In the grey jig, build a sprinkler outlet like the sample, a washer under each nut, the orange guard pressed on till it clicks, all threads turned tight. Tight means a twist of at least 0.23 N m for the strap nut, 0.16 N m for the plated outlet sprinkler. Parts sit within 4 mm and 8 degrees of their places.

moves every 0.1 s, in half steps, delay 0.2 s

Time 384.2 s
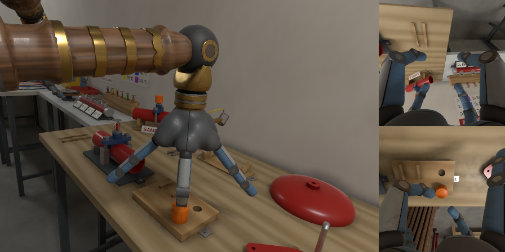C517 R505567353500600500498500400050t500465665i644500659m501535664r354500658e421497291 L384538480518591538402519501110t500565679i564500679m500435679r435500678e414463360

R498538501
R498536501
R497532500
R497526500
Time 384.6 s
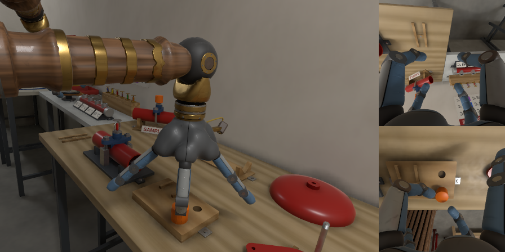C517 R505573353500600500498500400050t500465665i644500659m501535664r354500658e421497291 L384538480518591538402519501110t500565679i564500679m500435679r435500678e414463360

R497520500
R499514498
R499508498
R497504500
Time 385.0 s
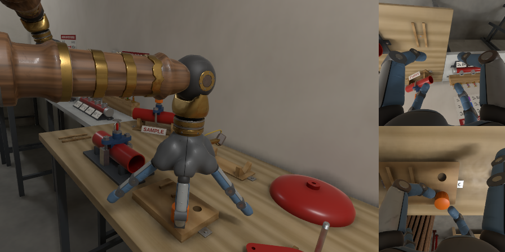C517 R505580353500600500498500400050t500465665i644500659m501535664r354500658e422497292 L384538480518591538402519501110t500565679i564500679m500435679r435500678e414463360

hold
hold
hold
Rt500505498i502500498m499494498
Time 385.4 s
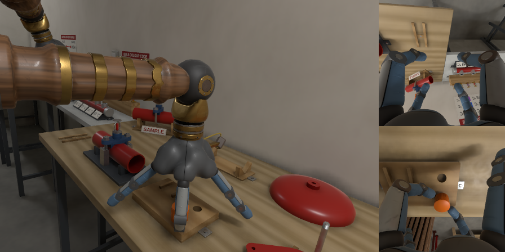C517 R505581353500600500498500400050t500465665i644500659m501535664r354500658e422497292 L384538480518591538402519501110t500565679i564500679m500435679r435500678e414463360

Rt500511498m499489498
Rt500501500m500498499r501500501
Rt500497500m500498500r500500499
Rt500501500m500496500
Rt500499500m500499499r499500499
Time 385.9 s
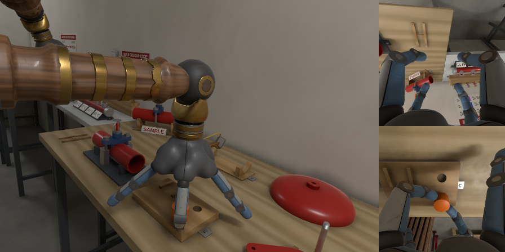C517 R505581353500600500498500400039t500471663i643500660m500529663r354500658e422497292 L384538480518591538402519501110t500565679i564500679m500435679r435500678e414463360

Rt500502498i502500498m500494497r501500502
Rt500503500i503500497m500498500r500500501
Rt500505500m500498501
Rt500500499m500501500
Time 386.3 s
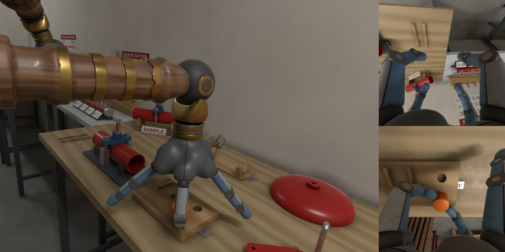C517 R505581353500600500498500400035t500470662i643500661m500525662r354500657e422497292 L384538480518591538402519501110t500565679i564500679m500435679r435500678e414463360

Rt500501498i502500498m500496497r501500501
Rt500503497i497500502m500493495r506500505
Ri494500505m500492496r508500507
Rt500504498i493500505r508500506
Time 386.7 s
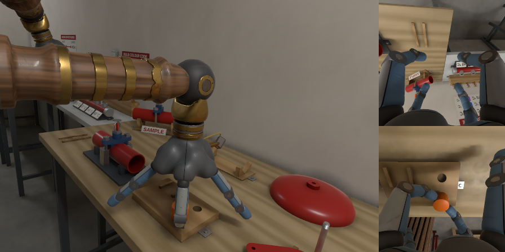C517 R505581353500600500498500400033t500472662i641500662m500525662r355500659e422497292 L384538480518591538402519501110t500565679i564500679m500435679r435500678e414463360

R497492500i495500504r508500506
R497480500t500505498i496500503r508500506
R497472500i494500504r508500505
R499466498i497500502r507500505
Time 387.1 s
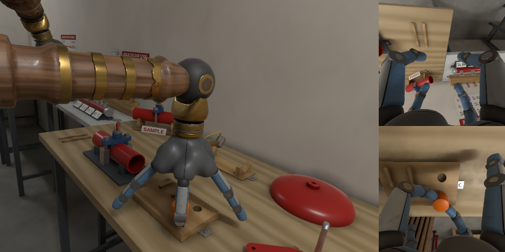C517 R505580353500600500498500400032t500472662i633500668m500523661r365500667e422497292 L384538480518591538402519501110t500565679i564500679m500435679r435500678e414463360

R499468498
R497478500i498500501r504500502
R497488500r499500499
R498492501i498500501r499500499
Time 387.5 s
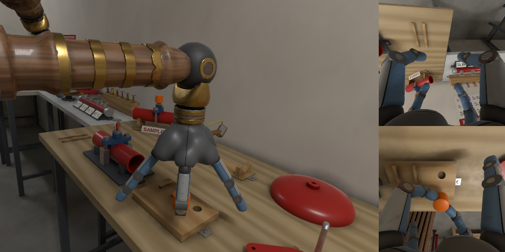C517 R505573353501600500498500400032t500472663i629500671m500524662r372500672e421497291 L384538480518591538402519501110t500565679i564500679m500435679r435500678e414463360

Ri497500502r502500501
R497498500498500501500
hold
Ri500500499r503500502
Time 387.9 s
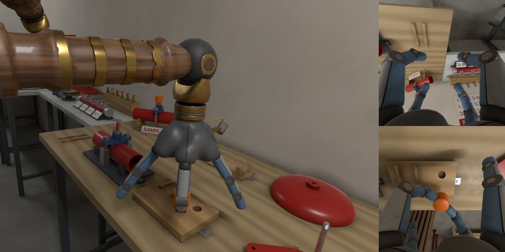C517 R505572353500600500498500400032t500472663i626500673m500524662r374500673e421497291 L384538480518591538402519501110t500565679i564500679m500435679r435500678e414463360

hold
R497482500i499500500r502500501
R496456501i495500502r500500499
R488432511500496500500i494500503r499500499
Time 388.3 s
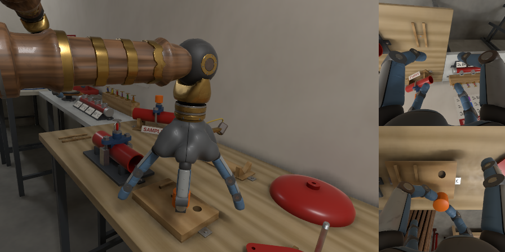C517 R505572353500600499498499400032t500472663i624500673m500524662r378500675e421497292 L384538480518591538402519501110t500565679i564500679m500435679r435500678e414463360

R478414527500486500500i494500503r502500501
R461420547500478500500i495500502r504500502
R443442571500474500500
R431462585498472501500
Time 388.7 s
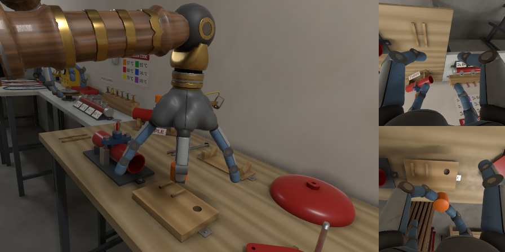C517 R502556358501600500505500400032t500472663i618500676m500524662r379500675e421497292 L384538480518591538402519501110t500565679i564500679m500435679r435500678e414463360

R428476590498470501500
R426484591500470500500r502500501
R426486591501470502500
R426486591501470502500
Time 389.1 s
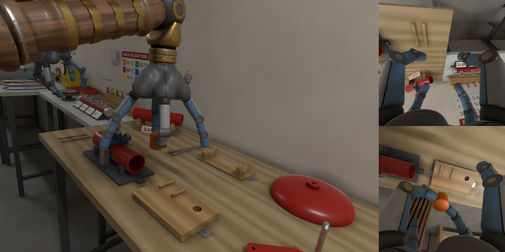C517 R487549377501600499527499404032t500472663i615500677m500524662r382500676e423497295 L384538480518591538402519501110t500565679i564500679m500435679r435500678e414463360

R426484591501470502500
R425484590501470502500
R427486588501470502500
R430488586501476502500
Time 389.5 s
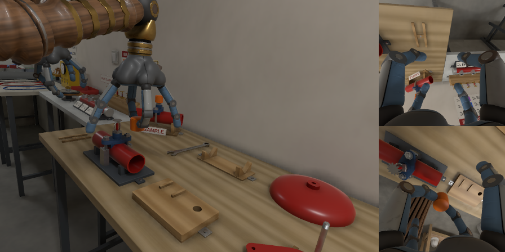C517 R471546397501600499549499413032t500472663i615500677m500524662r383500677e427496304 L384538480518591538402519501110t500565679i564500679m500435679r435500678e414463360

R438490580501486502500
R450494563503492500500
R464498542
R479502521
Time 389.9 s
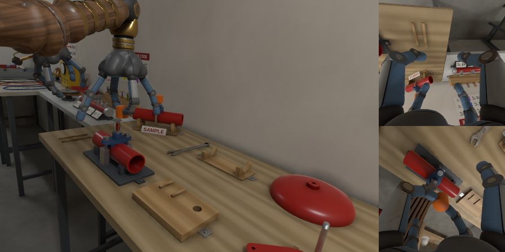C517 R456543416500600499562499421032t500472663i615500677m500524662r383500677e431494316 L383538480518591538402519501110t500565679i564500679m500435679r435500678e414463360

R490506507
R497506502
hold
R499500498
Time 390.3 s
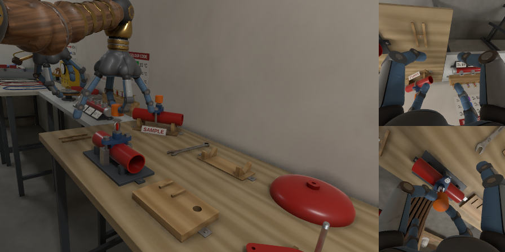C517 R452545421500600500562500422032t500472663i615500677m500524662r383500677e431493320 L383538480518591538402519501110t500565679i564500679m500435679r435500678e414463360

hold
R499500498
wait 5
R499500496
hold
